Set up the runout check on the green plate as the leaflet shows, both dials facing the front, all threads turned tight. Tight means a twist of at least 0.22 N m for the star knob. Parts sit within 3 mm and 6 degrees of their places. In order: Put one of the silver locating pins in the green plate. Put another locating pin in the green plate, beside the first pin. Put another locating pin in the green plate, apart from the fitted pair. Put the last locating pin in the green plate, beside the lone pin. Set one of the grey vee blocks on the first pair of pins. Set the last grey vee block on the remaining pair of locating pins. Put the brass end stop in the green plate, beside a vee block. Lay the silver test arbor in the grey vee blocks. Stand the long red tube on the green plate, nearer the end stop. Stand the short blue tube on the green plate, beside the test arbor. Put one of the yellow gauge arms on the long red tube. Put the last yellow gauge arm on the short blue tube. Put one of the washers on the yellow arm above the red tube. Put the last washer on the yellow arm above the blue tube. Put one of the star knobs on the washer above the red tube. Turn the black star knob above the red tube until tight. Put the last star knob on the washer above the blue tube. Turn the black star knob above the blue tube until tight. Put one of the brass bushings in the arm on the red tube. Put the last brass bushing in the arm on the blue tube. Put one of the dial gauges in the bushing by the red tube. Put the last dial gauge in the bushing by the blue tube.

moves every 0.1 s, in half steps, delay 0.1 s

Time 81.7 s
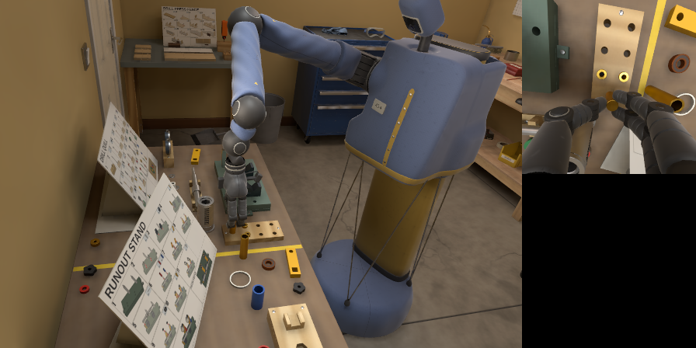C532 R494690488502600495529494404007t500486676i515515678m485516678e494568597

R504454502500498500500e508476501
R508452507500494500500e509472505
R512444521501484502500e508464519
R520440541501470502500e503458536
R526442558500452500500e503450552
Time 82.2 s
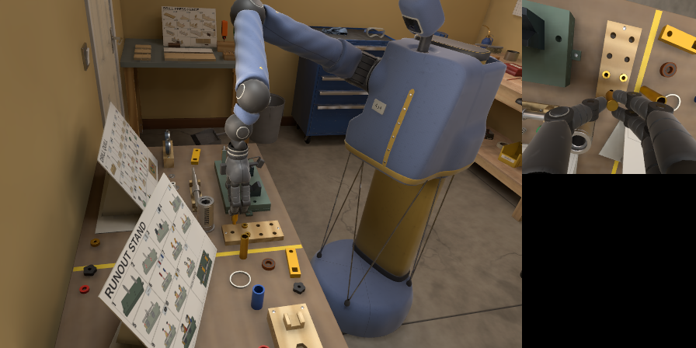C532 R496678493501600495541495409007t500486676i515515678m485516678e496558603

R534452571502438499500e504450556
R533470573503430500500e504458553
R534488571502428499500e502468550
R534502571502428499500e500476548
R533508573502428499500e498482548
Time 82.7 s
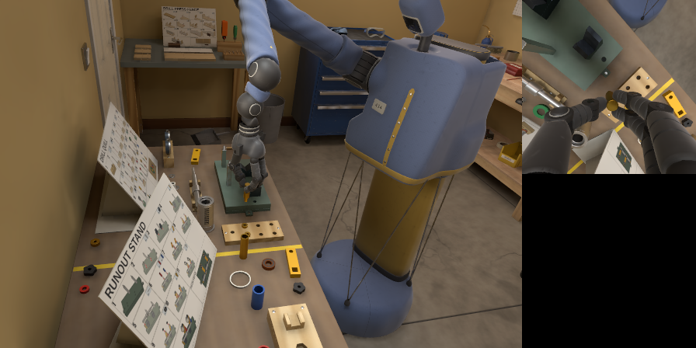C532 R505673514503600497590496457007t500486676i515515678m485516678e497546618

R534520571502436499500e494492543
R530530563502448499500e490502536
R521538542502468499500e488514517
R511540520502486499500e487522500
R505524503
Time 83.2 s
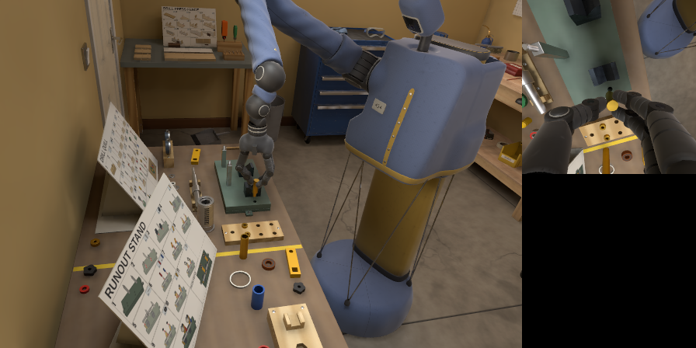C532 R510682526505600499599495489007t500486676i515515678m485516678e495547626

hold
R503496500500500500500
hold
hold
R502502499502500496500
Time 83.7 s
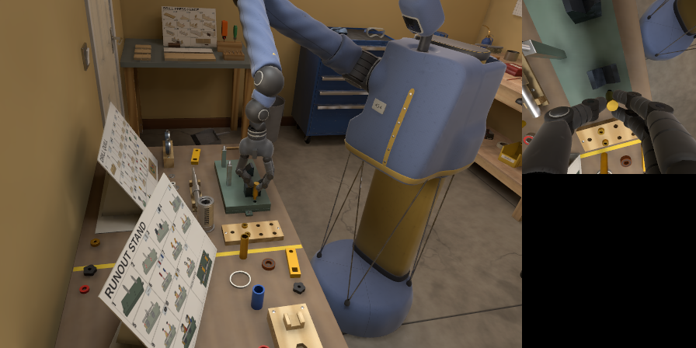C532 R510683526505600499599495489007t500486676i515515678m485516678e495547625

R502506496502500493500
R500508497
R502504499
R503504500
R504506499
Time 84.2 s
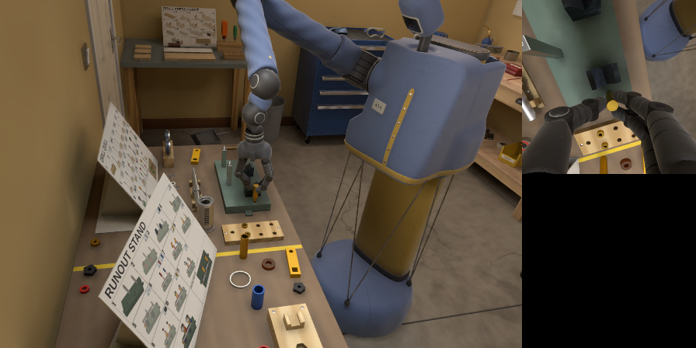C532 R510685526508600500599492489007t500486676i515515678m485516678e494550625

R503510500
R503510500
R503512500
R503512500
hold
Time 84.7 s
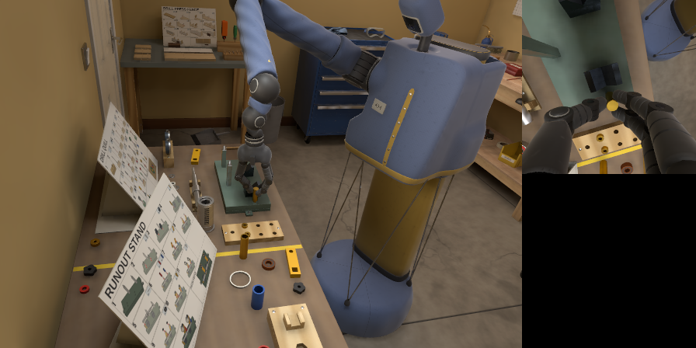C532 R510689526508600500599492489007t500486676i515515678m485516678e492552624

hold
hold
R504498499t500503499i500497499m500497499
Rt500499500i500499500m500499500
Rt500499500i500502500m500502500
Rt500498500i500503500m500503500
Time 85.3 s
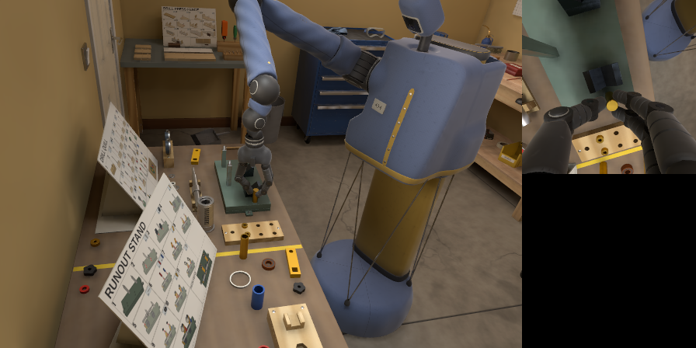C532 R510689526508600500599492489010t500484677i515516678m485516678e492553624

Rt500497500i500504500m500504500
Ri500503500m500503500
Rt500497500
Rt500497500
R502480499t500491500i500507500m500507500
R502446499t500487500i500512500m500511500e513470510
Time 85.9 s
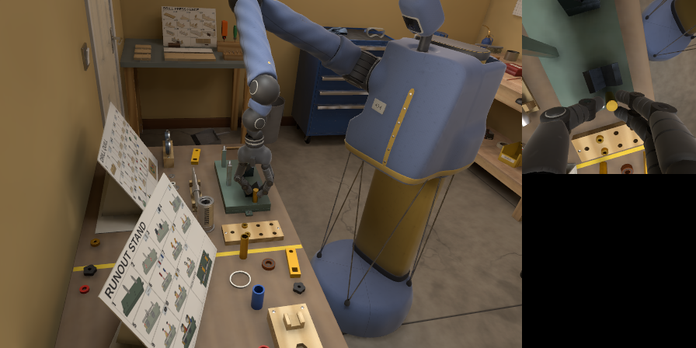C532 R510689526508600500599492489019t500479677i515520678m485520678e493552624

R485428491500498503500m500510500e520458509
R458432480499492508500e522462498
R428456481497486512500e513480494
R410480493498482517500e492512509
R403500514498480520500e479530522
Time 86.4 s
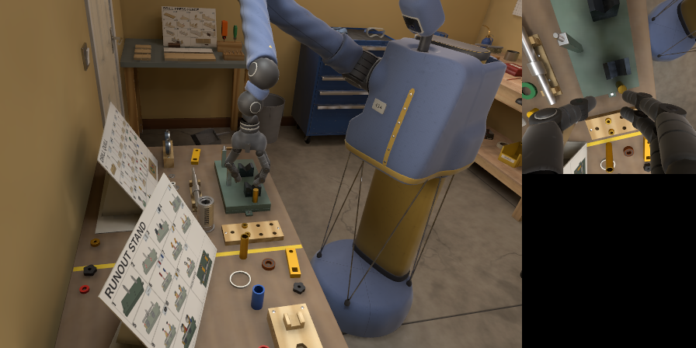C532 R498675523501600498600499496042t500467677i515532678m485531678e496545626

R404514528498480522500e471542534
R408518535499480524500e473536537
R412522540500480523500e479530538
R417526541499480521500e474544544
R422534540499482518500e472550545
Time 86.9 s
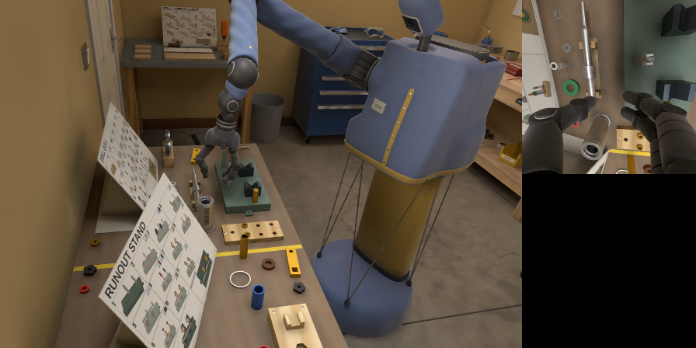C532 R472680531484599496597517515042t500467677i515532678m485531678e490554637

R438540534500488516500e478542530
R464546522500494510500e480544513
R486538508e481544508
R498518501500498503500e488528504
hold
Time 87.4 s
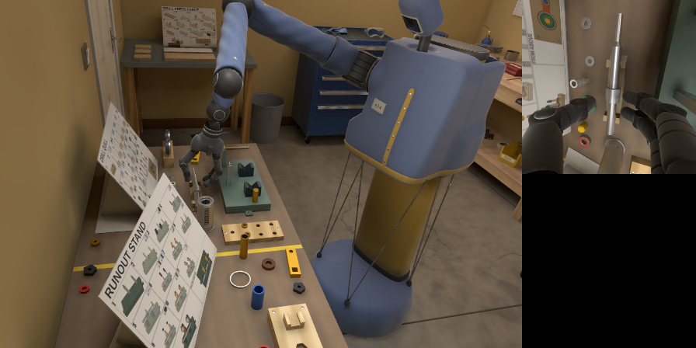C532 R459690537476597494594525522042t500467677i515532678m485531678e485563641

R504496502
hold
hold
hold
R502498499
hold
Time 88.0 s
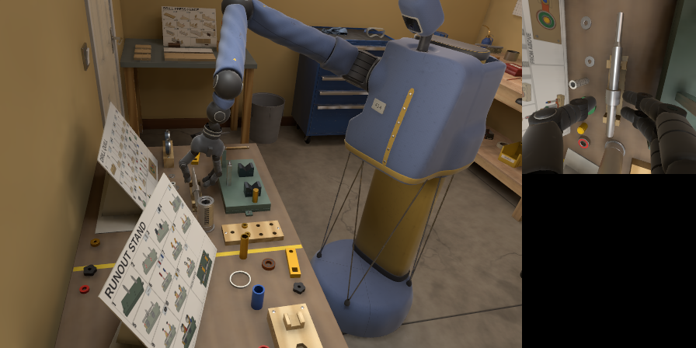C532 R459690537475597494594526523042t500467677i515532678m485531678e485563642

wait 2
R502506499501502502500
R500514500
R500522500
R502528499
R504532499
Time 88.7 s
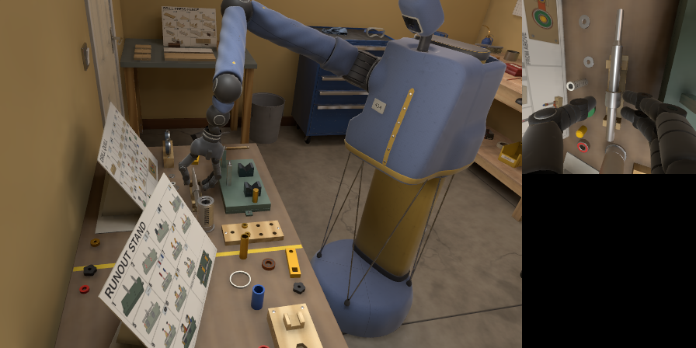C532 R459695537475597495594526522042t500467677i515532678m485531678e484566640

R504530499e487538500
R503520500e487542506
R503510500e488536507
Re493522503
hold
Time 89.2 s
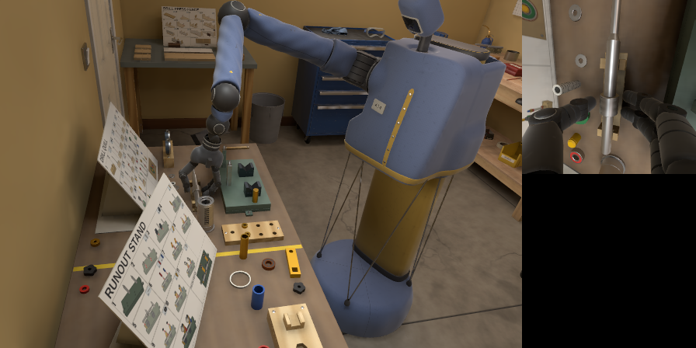C532 R459701537475597495594526522042t500467677i515532678m485531678e482573641

hold
Rt500505500i500496500m500496500
R502498499t500512500i500488500m500488500
Rt500512500i500488500
Rt500502500i500498500m500499500
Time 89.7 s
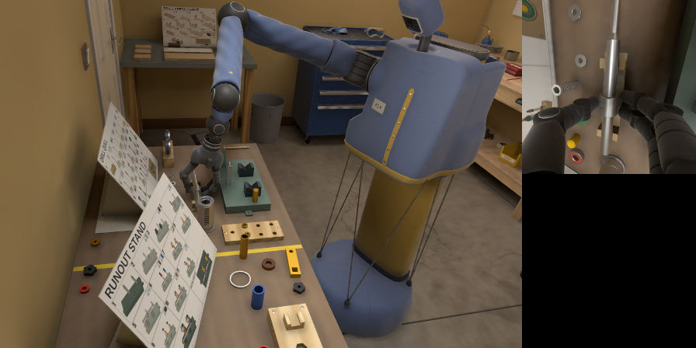C532 R459701537475597494594526522028t500474677i515524679m485524679e482573640

Rt500506497i500497498m500497498
Rt500514494i500491496m500491496
Rt500519492i500487495m500487495
hold
Rt500519493i500485495m500486495
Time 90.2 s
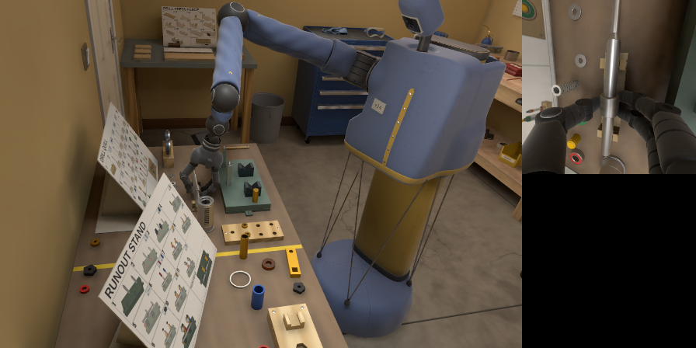C532 R459701537475597494594526522026t500476676i515524678m485524677e482574640

hold
hold
R503478500
R503460500
R504442499
R508428501
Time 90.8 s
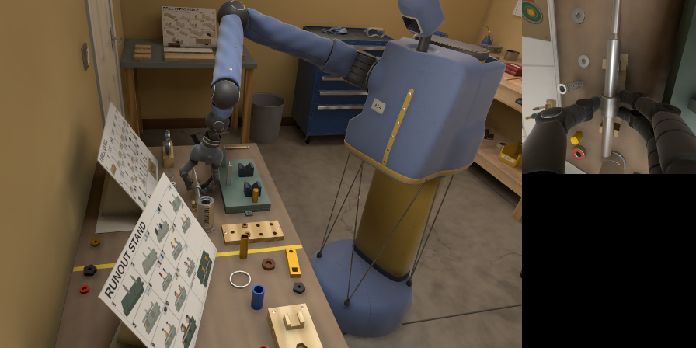C532 R459693537475597494594526522026t500476676i515525678m485524677e482571642

R515414503
R524400504e517452515
R532394508e521444517
R540394511e522446518
R552402517e522452521
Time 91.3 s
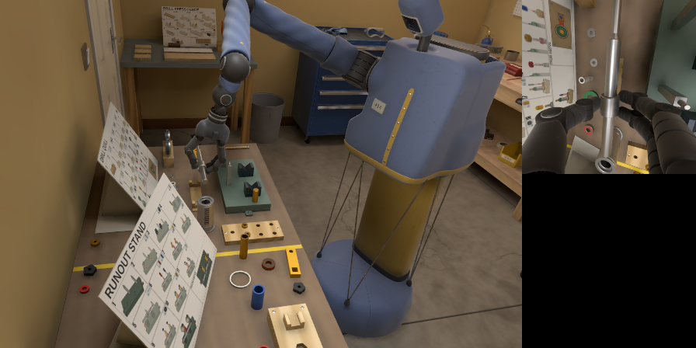C532 R465671539474596494594526522026t500476676i515525678m485524677e487557648

R565414520e525450521
R580440526e533436515
R595466532e528446513
R602492534e516474513
R600514532e505496506
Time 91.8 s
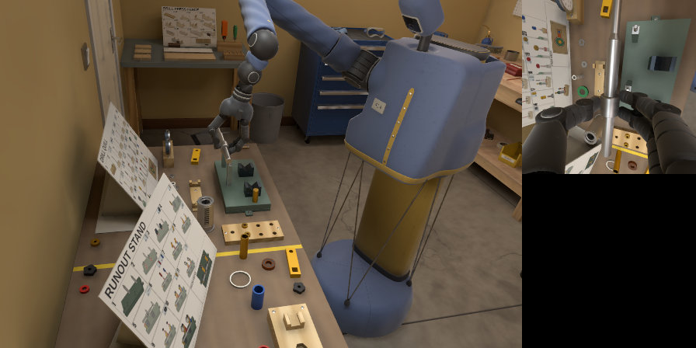C532 R487659546474596494594527522026t500476676i515525678m485524677e494544653

R591538530e495512494
R578556524e487522484
R558574518e481534479
R537578511e477544475
R521568507e478544479
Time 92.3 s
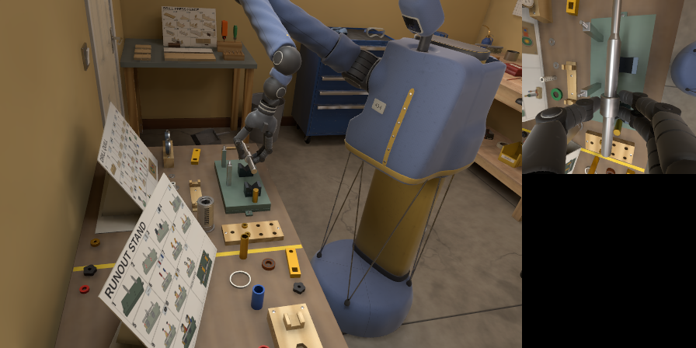C532 R505678552474596494594526522026t500476676i515525678m485524677e491549648

R511550504e483536488
R505524503e490522498
Re496510501
R504492499
hold
